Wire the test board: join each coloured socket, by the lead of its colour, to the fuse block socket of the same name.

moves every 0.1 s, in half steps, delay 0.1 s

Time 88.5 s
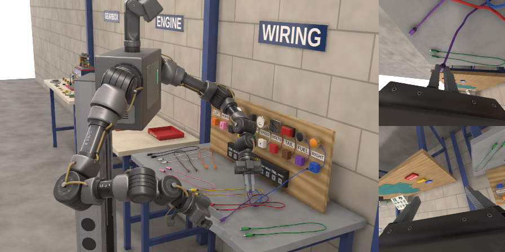C516 R533658539582557512485500599110e419635546 L570683660508577436599500513012e542603756

L530476527500458500500
L531476526500458500500
L531476526500458500500
L531478526500458500500
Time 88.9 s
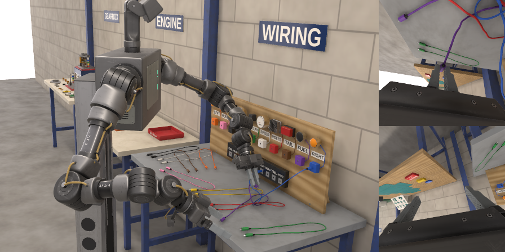C516 R533658540582557512485500599110e419635546 L576678665526577441591500540012e540603762

L530478527500458500500
L532478528501458498500
L531480526501460498500
L531480526500460500500
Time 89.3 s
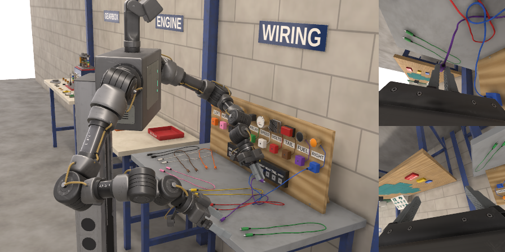C516 R533658540582557512485500599110e419635546 L582673671542576451576500565012e539603765

L531482526500458500500e505496491
L533482527500456500500e507494488
L531482526500458500500e508496484
L530484527500458500500e507500481
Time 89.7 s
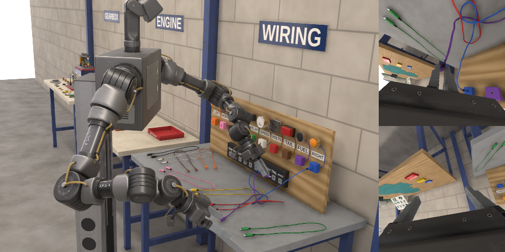C516 R533658539582557512485500599110e419635546 L588670676554576465555500584012e540603764

L530484527500458500500
L530486527500458500500
L532486528500458500500
L532488528501458498500
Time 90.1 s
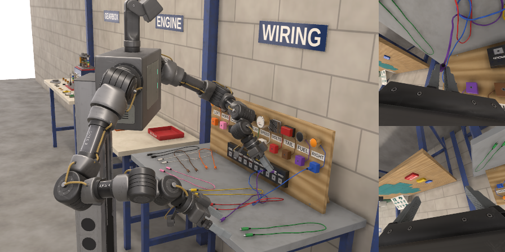C516 R533658540582557512485500599110e419635546 L595667681561576481529501596012e541603760

L531488526503458499500
L529490526502458501500e509508450
L529490526500458500500e508506447
L530492527500458500500e507506449
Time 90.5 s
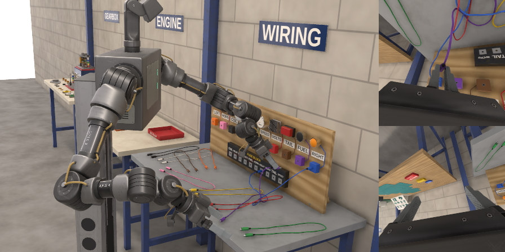C516 R533658539582557512485500599110e419635546 L601665687564576499501500600012e542605751

L529494526500458500500
L530494527500458500500e498516441
L531494526500458500500e493524445
L538496530500462500500e493518454
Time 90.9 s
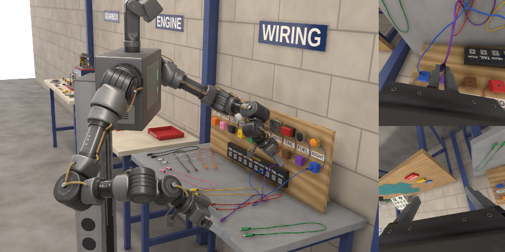C516 R533658539582557512485500599110e419635546 L607663692562577517473501596012e543607741

L543500530501468498500e499504467
L549504527501476498500e505492480
L549504523501484498500
L541504513
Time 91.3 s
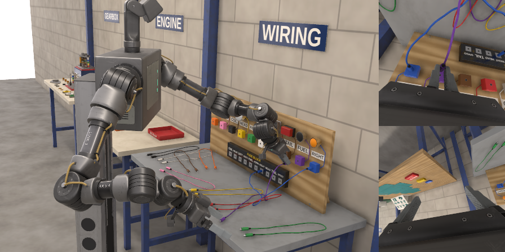C516 R533658539582557512485500599110e419635546 L615664697557577530453500588012e543608734

L528502508
L517500503
L506500501
L500500500500500500500
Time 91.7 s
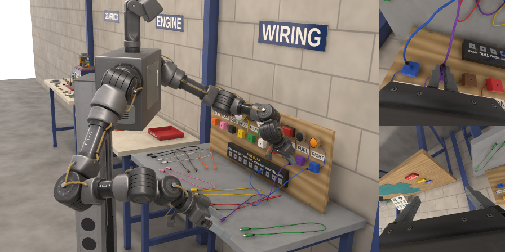C516 R533658539582557512485500599110e419635546 L620664699557576531452500588012e544605733

hold
hold
L501498505
L506498510499500502500
L510496518
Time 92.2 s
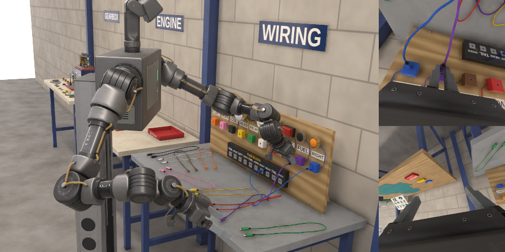C516 R533658539582557512485500599110e419635546 L621664699557576531452500588012e544605733

L514496520
L518496517
L520496514
L521496512
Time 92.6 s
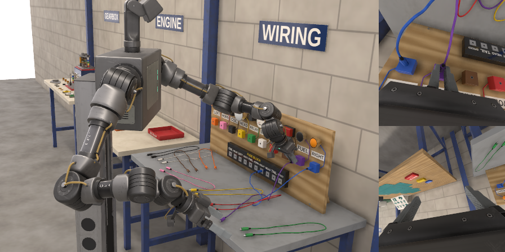C516 R533658540582557512485500599110e419635546 L623664702556577530452500588012e545604735

L521498512
L522498513
L522498513
hold
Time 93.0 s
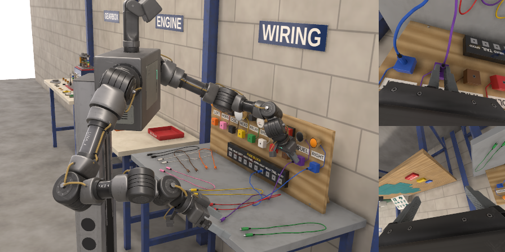C516 R532658539582556512485500599110e419635546 L625664703555578530452500588012e546602734

hold
hold
L507498504
L498500499500498496500
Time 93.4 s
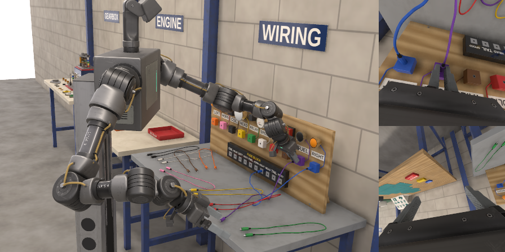C516 R532658539582556512485500599110e419635546 L625664703555578530452500588012e546602734

L497500498
hold
hold
hold
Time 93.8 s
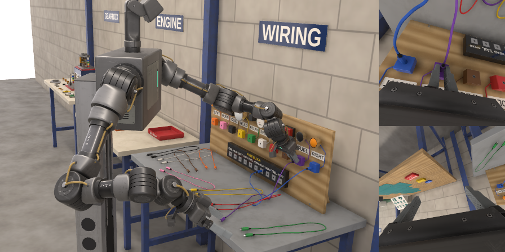C516 R533658540582557512485500599110e419635546 L625664703556577530452501588012e545603735

hold
L498500499500500500518
hold
hold
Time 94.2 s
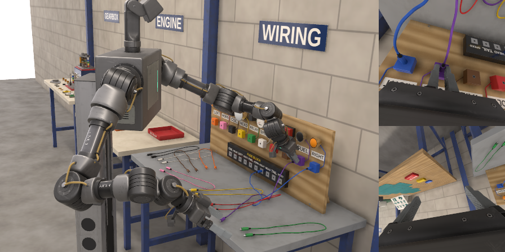C516 R533658540582557512485500599110e419635546 L625664703556577530452501588021e545603735

hold
hold
hold
L497496501
L492490498
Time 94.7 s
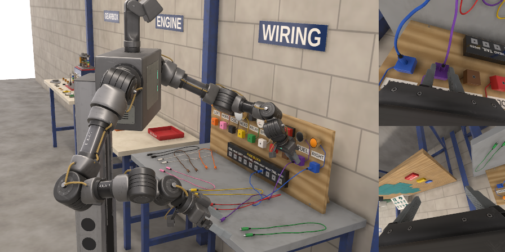C516 R533658539582557512485500599110e419635546 L625664703556577530452501588030e545603735

L482480491
L467470480
L458462473500504500500
L452460464502512501500e477544484
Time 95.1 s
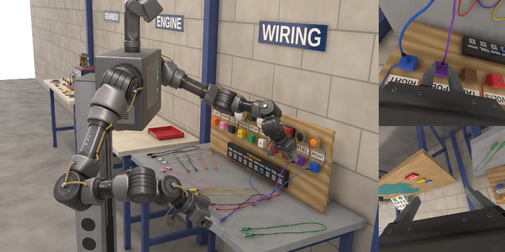C516 R533658540582557512485500599110e419635546 L622660701556577530452501588030e545604735

L454468463502520501500e470556487
L463482464500528500500e469552500
L474494466501534498500e479536520
L478502466501540498500e482526534
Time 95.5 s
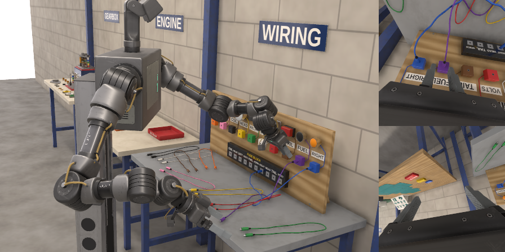C516 R533658539582557512485500599110e419635546 L613654694559577523463500593030e540613733

L479508464500542500500
L479508464500542500500
L478510463500544500500
L475512464500542500500
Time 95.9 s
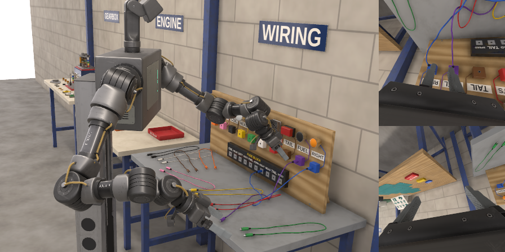C516 R533658540582557512485500599110e419635546 L609655687564576507490500599030e538616741

L473514463498542499500
L473514463498542499500
L472516465498544499500
L469516465500544500500
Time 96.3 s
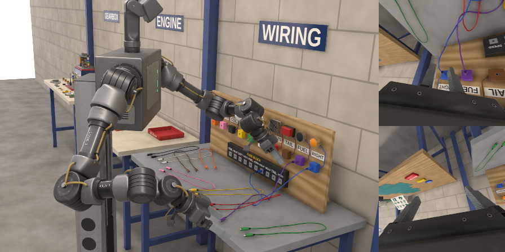C516 R533658539582557512485500599110e419635546 L604658680564576488518500598030e537615749

L465518465500542500500
L463520464500542500500e494496526
L462522466498542499500
L459522466498544499500
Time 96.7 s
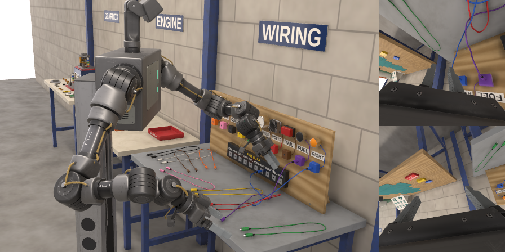C516 R533658539582557512485500599110e419635546 L597661673558576470546500589030e535615755

L457524467499542502500
L456526469499542502500
L456528469500542500500
L455528471500544500500
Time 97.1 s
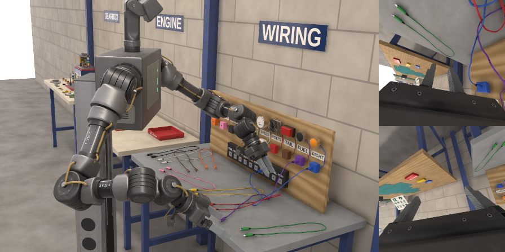C516 R533658540582557512485500599110e419635546 L589666667547576455569500572030e534616758

L452528471500544500500
L452530476500542500500
L449532476500542500500
L449534476499542502500
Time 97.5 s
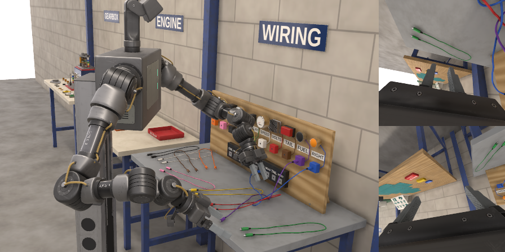C516 R533658539582557512485500599110e419635546 L580672661532576443587500549030e533617758

L448534478499542502500
L447536480500542500500
L447536483500542500500e506498485
L446538484500542500500
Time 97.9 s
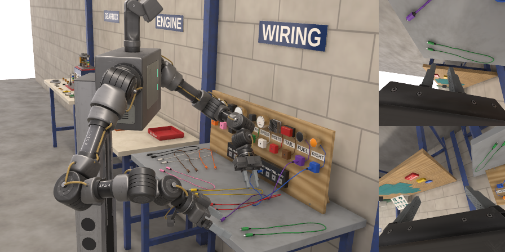C516 R533658539582557512485500599110e419635546 L570678657514576436598500522030e533618757

L447538487500542500500
L445540486500542500500
L446542489502542501500
L447542492502542501500
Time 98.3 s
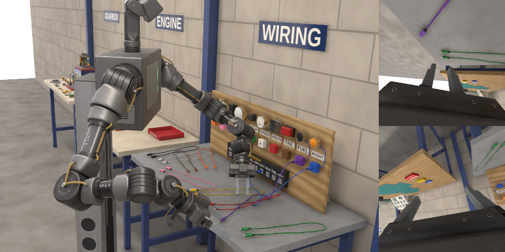C516 R533658540582557512485500599110e419635546 L559686654496576435600500493030e534618752

L449542493502542501500
L448544494500542500500
L451544496501540498500
L456540499501536498500
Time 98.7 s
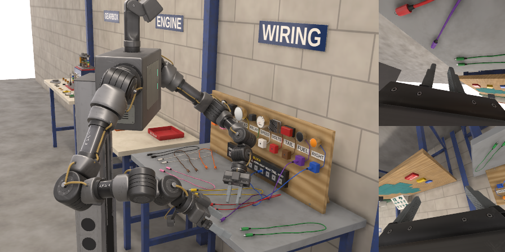C516 R533658539582557512485500599110e419635546 L549695652477576439594500465030e535619744

L465530500502528501500
L477522500502520501500
L488512500500512500500
hold
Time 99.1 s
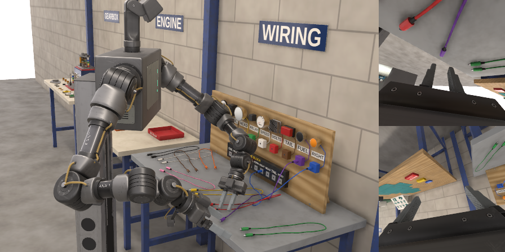C516 R533658539582557512485500599110e419635546 L542701652466576445585500447030e536619736

L499502502
hold
hold
L500506500
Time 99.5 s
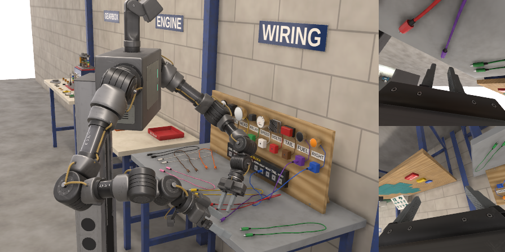C516 R533658540582557512485500599110e419635546 L541702652464576446584500445030e536619735

L499514502
L498526503
L498536503501502498500
L499538502
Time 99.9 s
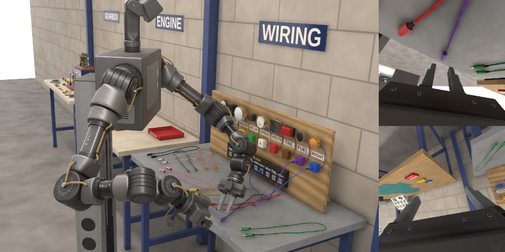C516 R533658539582557512485500599110e419635546 L541705652464576446584500445030e535620734

L500534500
L500526500
L500514500
L500506500
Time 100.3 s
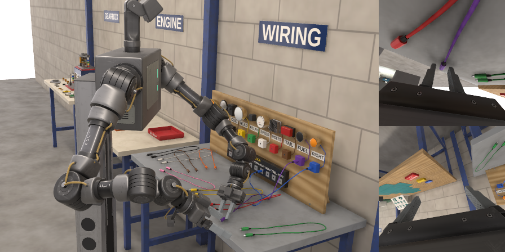C516 R533658539582557512485500599110e419635546 L541711652464577447583500444030e534622730

hold
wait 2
L500500500500500500470
hold
hold
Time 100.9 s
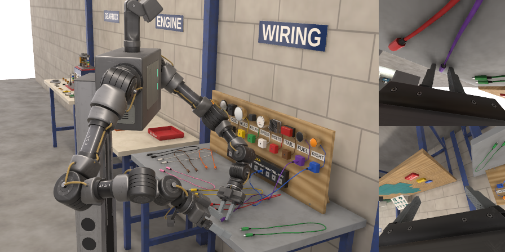C516 R533658539582557512485500599110e419635546 L541712652465577447583500444030e533622729

hold
hold
hold
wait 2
L499490502
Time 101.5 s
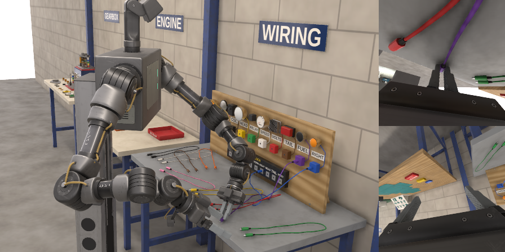C516 R533658539582557512485500599110e419635546 L541712652464577447583500444011e533622729

L501480503
L503466507500498500500
L503458511500494500500
L504454524499486502500
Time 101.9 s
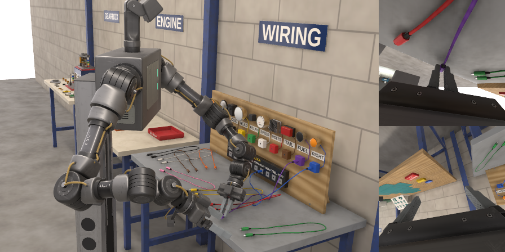C516 R533658539582557512485500599110e419635546 L541708653465577446584500445011e534621732

L507458535499478502500
L511468548499468502500
L513478559500462500500e473506603
L515486565500458500500e466506603
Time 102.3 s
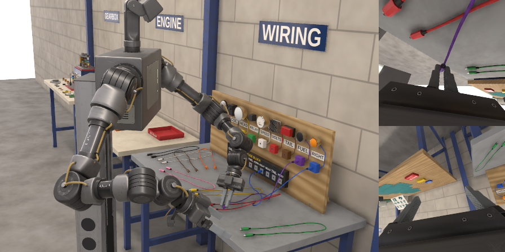C516 R533658539582557512485500599110e419635546 L543700660474577441592500460011e533621747

L515488565500460500500
L516490563500460500500
L516492563500460500500
L516496563498458499500
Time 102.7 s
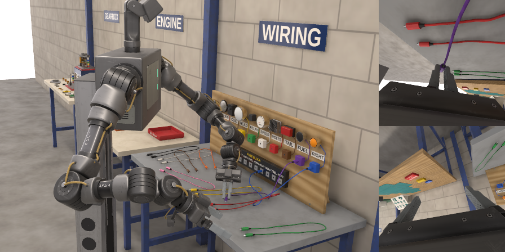C516 R533658540582557512485500599110e419635546 L546698673492577437599500487011e526622766

L516496563498458499500
L515498565500458500500
L515498565500460500500
L515498565500458500500
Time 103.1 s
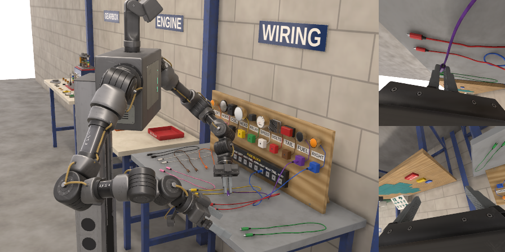C516 R533658540582557512485500599110e419635546 L549697686510577437599500516011e516623780

L516498563500458500500
L515498565500458500500
L515500565500460500500
L515500565500460500500e460490539
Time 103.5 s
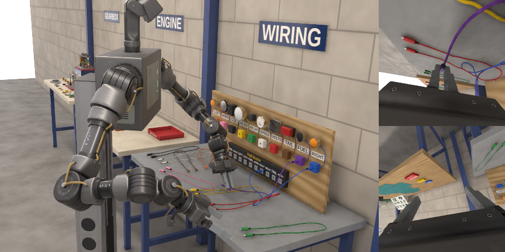C516 R533658539582557512485500599110e419635546 L552697698527577442590500543011e507622790

L516500563499458497500e463490534
L515500565501458498500e463492531
L515500565500458500500e463496527
L516498563500458500500e468496523
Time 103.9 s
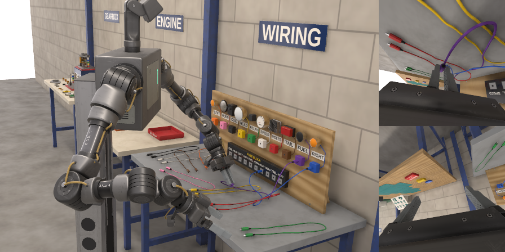C516 R533658540582557512485500599110e419635546 L555697711542577452575500566011e499620797

L516498563500458500500
L515498565500460500500
L517498566501460498500
L517496566501458498500
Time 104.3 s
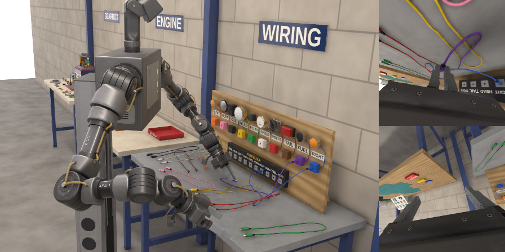C516 R533658540582557512485500599110e419635546 L558696724554577466554500584011e493619802

L513496564500458500500
L515494565500458500500
L516494563500460500500
L516496563501460498500
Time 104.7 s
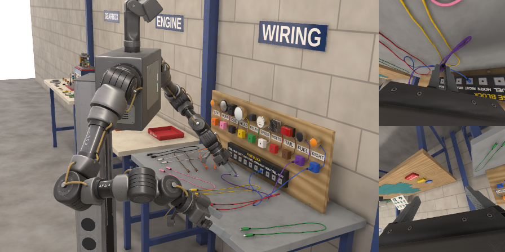C516 R533658540582557512485500599110e419635546 L561696737561577482528500596011e489618804

L515496565501458498500e494496506
L511498563500458500500
L511498563500458500500
L509502563500458500500
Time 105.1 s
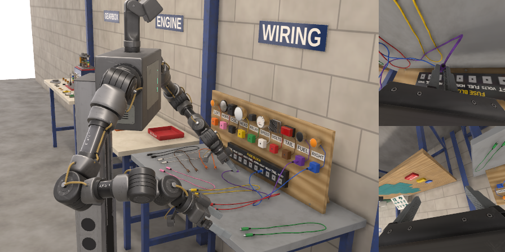C516 R533658540582557512485500599110e419635546 L564695749564577500500500600011e488618805

L509504563500458500500
L513506564502458501500
L516510563502460501500
L526514562500462500500
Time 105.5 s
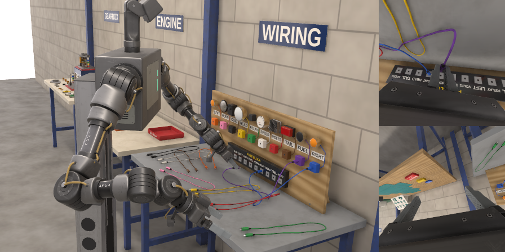C516 R533658540582557512485500599110e419635546 L566696762561577518472500596011e486619805

L537514559500468500500
L545512550500476500500
L546510537500484500500
L539508521
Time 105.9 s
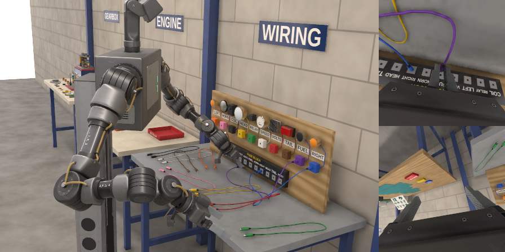C516 R533658540582557512485500599110e419635546 L574699772557577530454500589011e488623801

L529506510
hold
L504500500
hold
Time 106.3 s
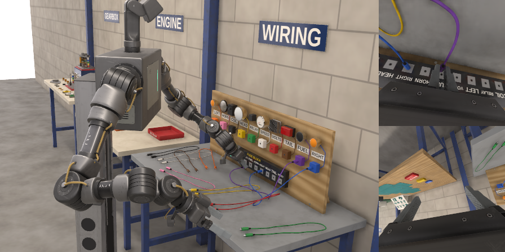C516 R533658540582557512485500599110e419635546 L578700774556577531452500588011e490625798

hold
L504498505
L508496510
L513494517e510490503
L516496519
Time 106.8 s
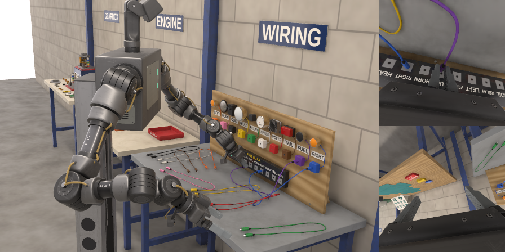C516 R533658539582557512485500599110e419635546 L579699776556577531452500588011e491624799

L519496518
L522498513
L522498511
L523496512501500498500
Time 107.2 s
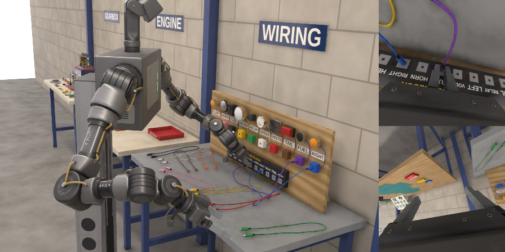C516 R533658540582557512485500599110e419635546 L583699779556577531452500588011e492623799

L525496513
L523496512
hold
hold
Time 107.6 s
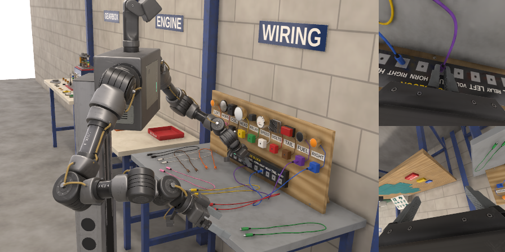C516 R532658539582556512485500599110e419635546 L584699779555578530452499588012e494624798

L521496512
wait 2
L510498506
L500498500
L498498499
hold
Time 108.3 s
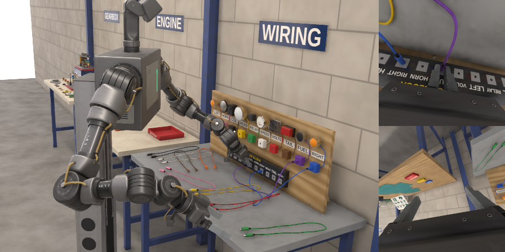C516 R533658539582557512485500599110e419635546 L584699779556577531452500588012e493623798

hold
hold
hold
L498498499500500500518
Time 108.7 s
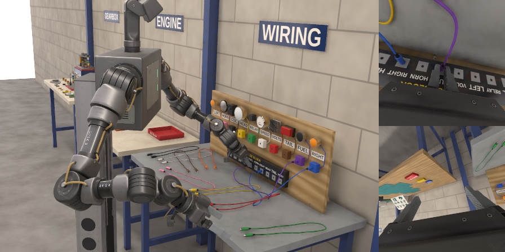C516 R533658539582557512485500599110e419635546 L584699779556577531452500588012e493623798

hold
hold
hold
hold
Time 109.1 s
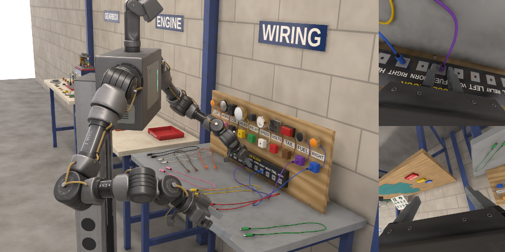C516 R533658540582557512485500599110e419635546 L584699779556577531452500588030e493623798

hold
hold
hold
L497496498
